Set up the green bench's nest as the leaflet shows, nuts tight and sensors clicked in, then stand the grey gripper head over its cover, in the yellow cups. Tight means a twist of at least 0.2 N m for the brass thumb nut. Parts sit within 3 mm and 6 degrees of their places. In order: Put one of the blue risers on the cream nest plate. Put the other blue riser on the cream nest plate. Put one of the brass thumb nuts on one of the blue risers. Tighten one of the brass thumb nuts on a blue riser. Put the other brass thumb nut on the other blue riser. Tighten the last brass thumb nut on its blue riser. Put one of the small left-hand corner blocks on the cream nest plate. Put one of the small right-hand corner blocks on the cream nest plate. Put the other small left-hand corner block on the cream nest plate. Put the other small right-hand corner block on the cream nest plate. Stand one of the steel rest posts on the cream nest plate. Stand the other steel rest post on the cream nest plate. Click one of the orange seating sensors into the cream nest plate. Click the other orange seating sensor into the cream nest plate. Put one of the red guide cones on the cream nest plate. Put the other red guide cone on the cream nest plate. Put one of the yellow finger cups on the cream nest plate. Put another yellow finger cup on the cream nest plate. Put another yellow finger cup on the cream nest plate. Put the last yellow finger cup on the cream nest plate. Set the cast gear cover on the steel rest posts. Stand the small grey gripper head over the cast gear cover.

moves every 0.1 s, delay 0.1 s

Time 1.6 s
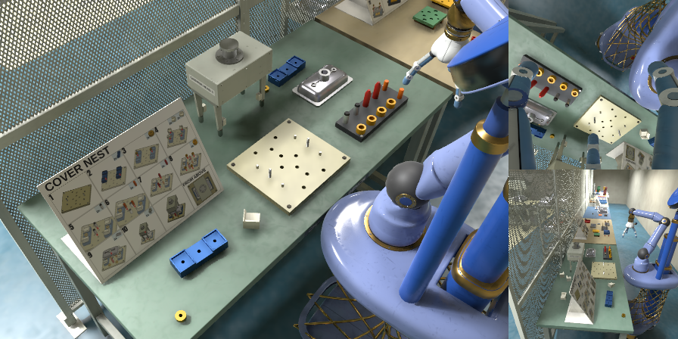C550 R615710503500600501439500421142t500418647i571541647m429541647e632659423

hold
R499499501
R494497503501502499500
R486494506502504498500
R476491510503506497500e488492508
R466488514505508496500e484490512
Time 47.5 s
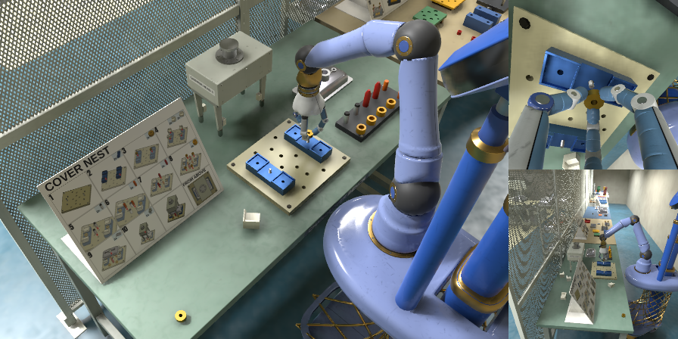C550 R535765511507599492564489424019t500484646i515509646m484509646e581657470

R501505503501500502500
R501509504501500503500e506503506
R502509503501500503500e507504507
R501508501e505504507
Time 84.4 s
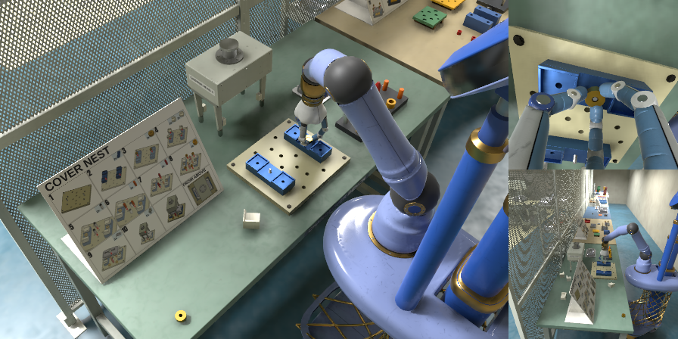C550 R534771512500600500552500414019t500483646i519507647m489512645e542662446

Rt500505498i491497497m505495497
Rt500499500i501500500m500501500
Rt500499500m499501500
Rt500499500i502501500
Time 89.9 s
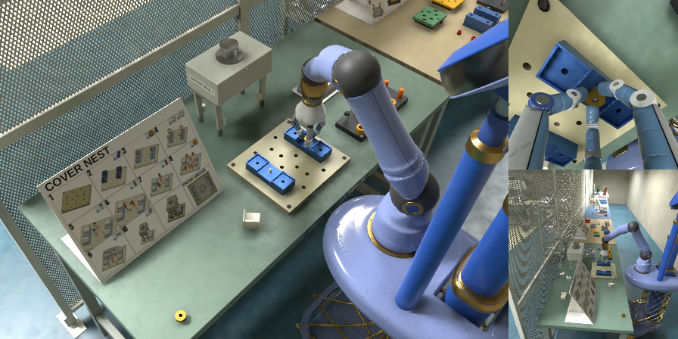C550 R535772512500600500584500447018t500484645i520504646m486506645e547660448

R503499501500503500500
R503499501500511500500t501525485i457496473m526479478
R503499501500520500500t501525485
R503499501500524500500t501525485i457497473
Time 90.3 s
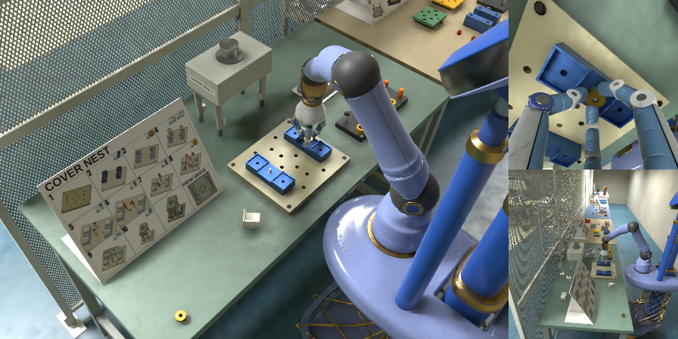C550 R535772512500600500579500439018t500484645i520503646m486507645e546660447

R503500500500524500500t501525485m526477477
R502500498500516499500t501524485i460500474m528475476
Rt501524485i460502474m527473475
Rt501523485m527471475
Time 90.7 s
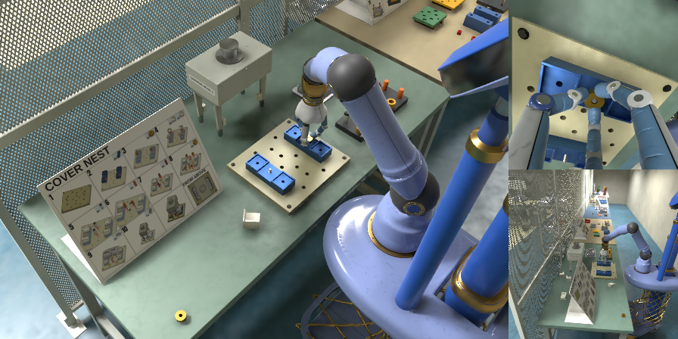C550 R535771513500600500561500421018t500485645i516501645m485511646e544661446

Rt502523486i460503475m526471475
R501500498500502500500t502523486i459504475
R501500498499510500500t502523486m526470475
R501500498499520500500t502523486i459505474m526470474
R501500498500524499500t502523486m525469474
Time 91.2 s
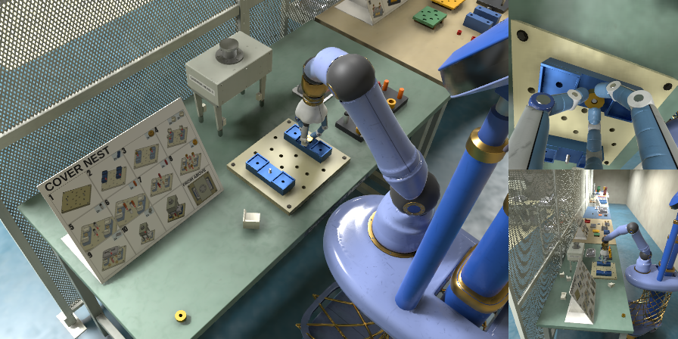C550 R535771513499600500557500418018t500485645i516501645m485511646e543662446

R501500498500524499500t502523486i459506475m524467474
R502500498500516499500t502523486
Ri467491476m530494480
Ri474489479m523503488
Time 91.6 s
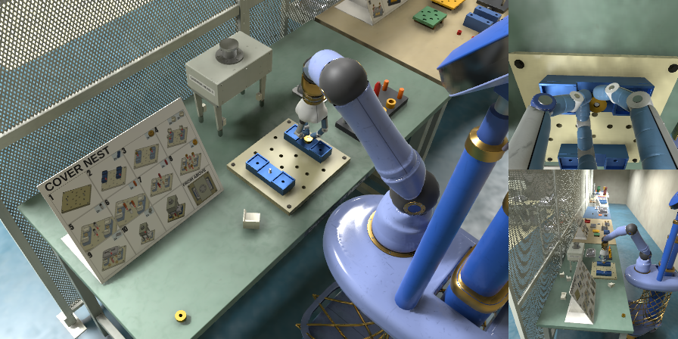C550 R536772514500600500531500405006t500491642i510502643m490489637e540664446

Rt500517490i475488479m523505490
Rt500513493i482494488m518500491
Rt500505498i494500498m507500497
Rt500494501i507508503m495506502
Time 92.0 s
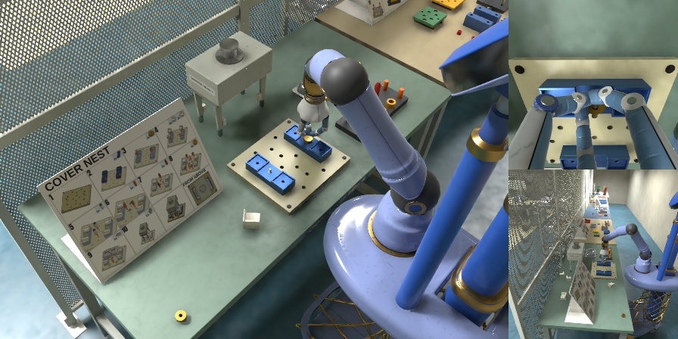C550 R537771514500600501529501404004t500493642i506496640m490488638e540664445

Rt500494501i508508503m495507503
Rt500495500i508509503m495507503
Rt500497499i506508502m494507503
Rt500492501i509511504m490516507
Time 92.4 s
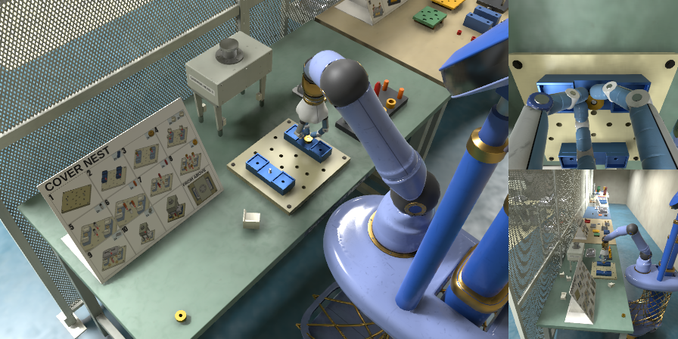C550 R536771513500600501529501404016t500484645i514498642m487489638e540663445

Rt500490502i510512504m489525509
Rt500490502i508513504m489525508
R500500499500500500500t500497501i501508501m495518503
Rt500497501i500506501m500503500
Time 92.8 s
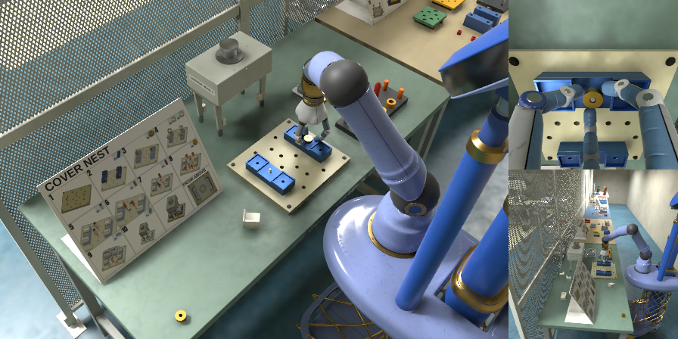C550 R535771512500600500530500404034t500476645i523508646m477511646e540663444

R500498500t500501500i495502499m507495497
R500495500500498500500t500508497i487495495m516488493
R500495500500487501500t500515494i480489490m522486489
R500497500500475501500t500514494i482489491m518488491
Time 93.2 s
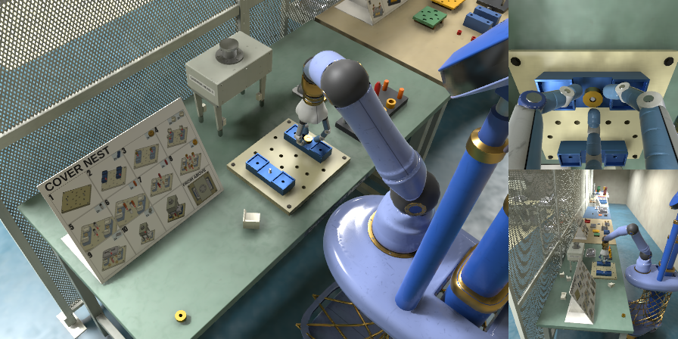C550 R535770512500600500530500405027t500477645i518511645m481512644e541663444

R500497500500461500500t500492504i510506505m491505505
R499495501500450500500t500488505i513507505m490508505
R499496501500445501500t500488505i515507505m489510505
R500499500500444501500t500496501i506503501m495504501
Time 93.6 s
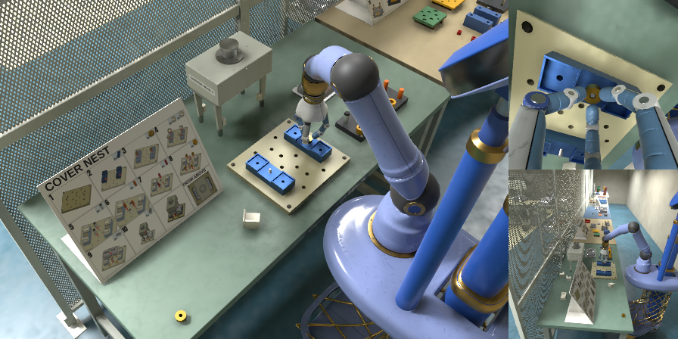C550 R535769512500600500573500432026t500478645i518511646m481510646e546660446

R500501500500444500500i500499500m500500499
R500503500500447500500m502499499
R500504500500455501500i498499499m501499500
R500504500500466501500
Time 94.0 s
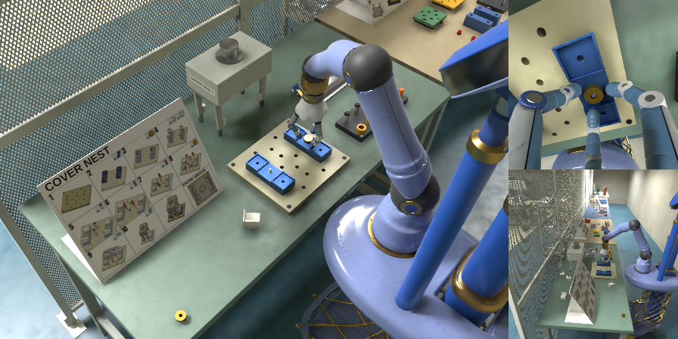C550 R535769512501600500600499505037t500474647i523513647m477513646e552657449

R500504500500481500500
R500504500
hold
R501502500
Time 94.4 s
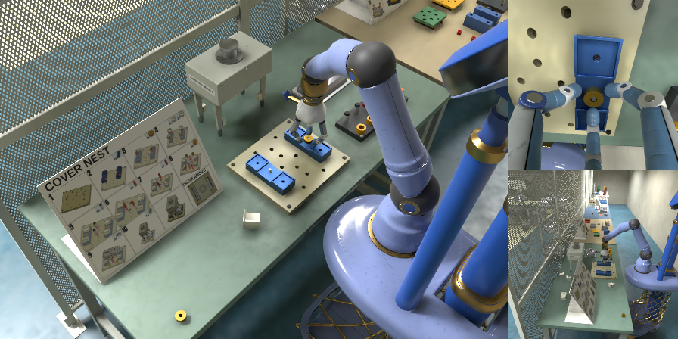C550 R535771512501600500593499536034t500474646i522513646m479512646e554657451

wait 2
Rt500503500i498499500m500501501
Rt500505500i496498500m502499501
R500501500500500501500m502499501
Rt500505500i496498500m503499501
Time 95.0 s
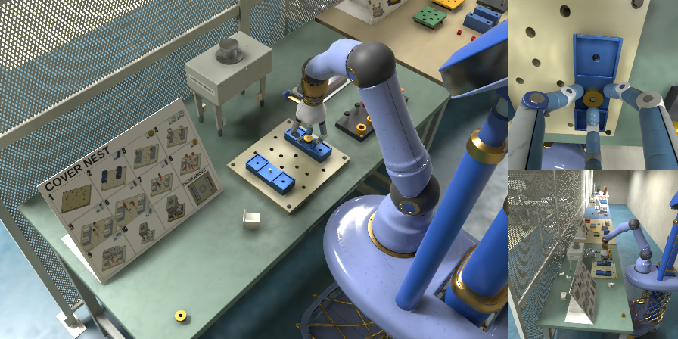C550 R535771512501600500593500536028t500478646i520512646m481510646e554657451

Rt500505500i496498500m503499501
Rt500499500i496498500m503498500
Rt500499500i496497500m499501500
Rt500511495i488493494m512493494
Rt500523489i476486484m525486484
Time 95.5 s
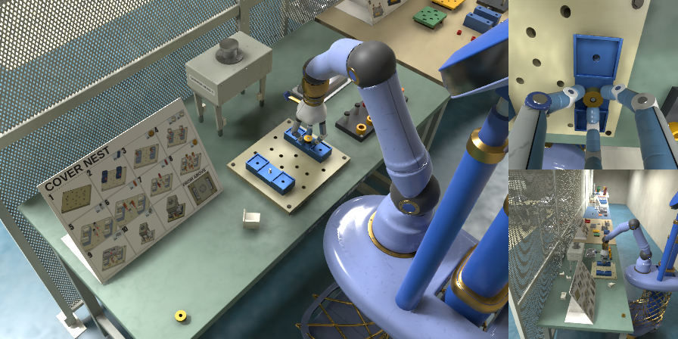C550 R535771512500600500593500536023t500479647i516509647m483510647e554657451

Rt500523488i474485482m527485482
R500500500500502500500t500520490i476486484m524487485
R500500500500509500500
R500500500500516500500t500521489i475486482m525486483
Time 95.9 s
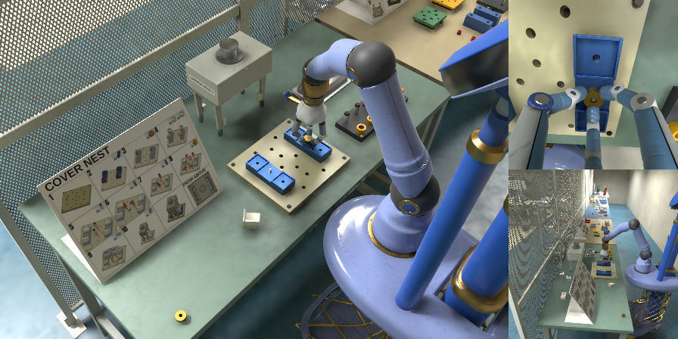C550 R535772512500600500594500534019t500482646i516509646m485509646e554657451

R500500500500521500500t500523487i471484479m527484480
R501500500500522500500t500526485i467484476m529481477
R501500500500522499500t500525486i468486477m527480479
R501500500500521499500t500519490i473492484m519483486
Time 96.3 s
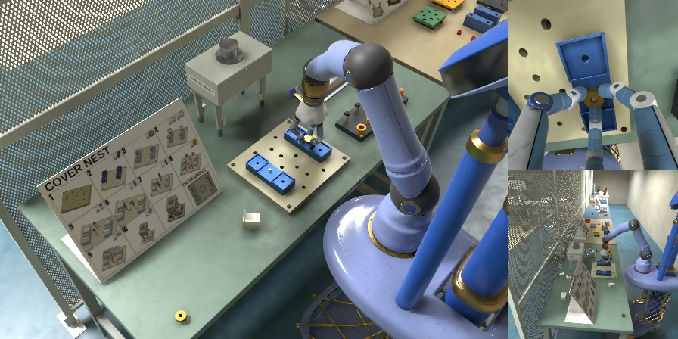C550 R535772512499600500600501509019t500482646i517506646m488511645e552658450

R500500500500521500500t500522488i469493481m521480483
R501500500500522500500t500524486i466492478m523477479
R501500500500522499500t500526484i463492475m525474476
R501499500500522499500i462494475m524472476
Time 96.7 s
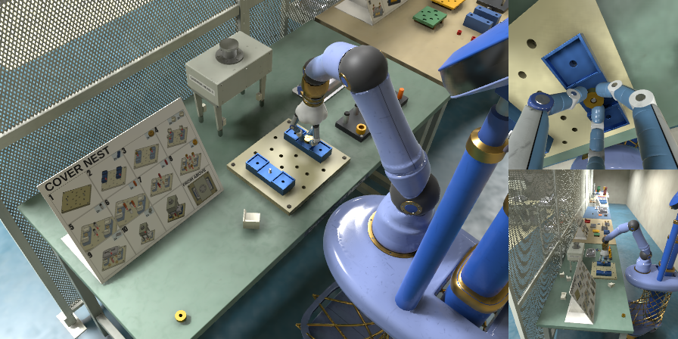C550 R535772512500600500597500475019t500483646i518502645m490514645e550659449

R501499500500522500500i462497475m522470476e491504495
R502499500500521500500t501526484i461499476m521468476
R502499500500514500500t501526484i461501476m520466475
R502499500500506499500t501526484i460503476m518464476
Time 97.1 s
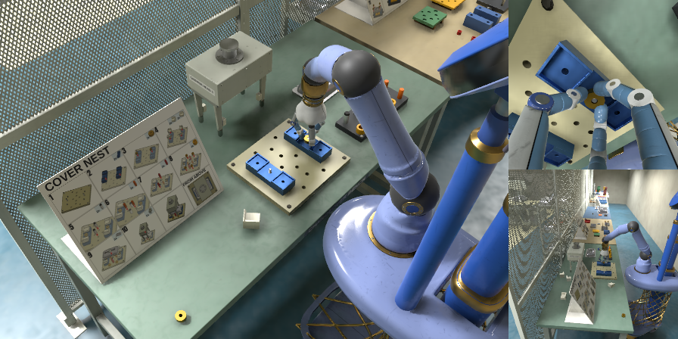C550 R535772512499600500586501449019t500483645i518499644m493517644e547660448

Rt501526484i462505478m517463476
Rt501526484i465508480m519462475
Rt501520489i472506486m517469481
Rt500507497i490501496m508490495
Rt500499500i501500500m500500501
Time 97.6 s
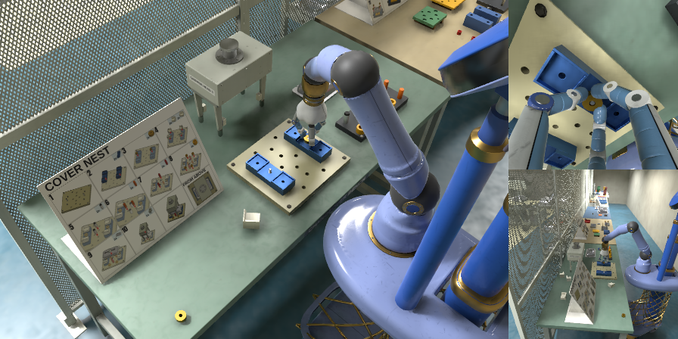C550 R536772513500600500584500446017t500484645i514498643m491517645e546661448

Rt500499500i501501500m499500500
Rt500499499i500502499m498500500
Rt500499499i500502499m497500499
Rt500496499i504506500m493501500
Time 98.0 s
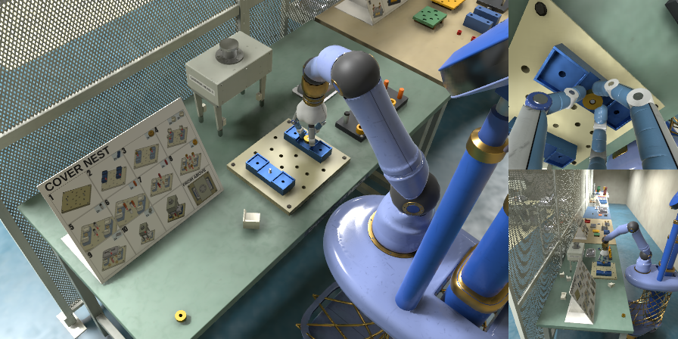C550 R535772512500600500584500446023t500481646i518497644m490518645e546661447

Rt500494500i506509501m491501501
Rt500493501i505515502m492499502
Rt500493502i502511502m492499502
Rt500493503i500506502m492498503
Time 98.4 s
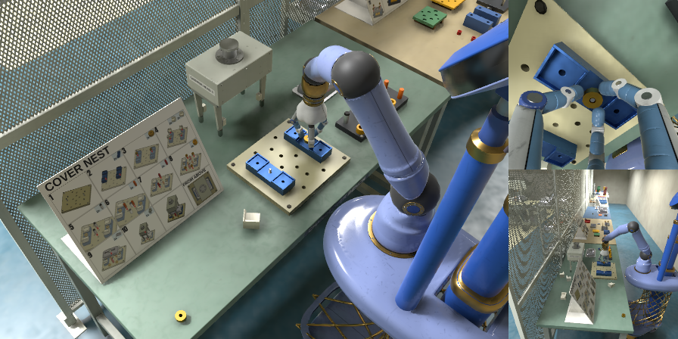C550 R535771512500600500584500446029t500477645i522504644m485517644e546660447

R500498500t500498501i498501500m497495500
R499495500500499500500t500505498i490495496m508492496
R499495500500491500500t500512495i483491492m517489491
R500497500500481501500t500498501i502501501m497502501
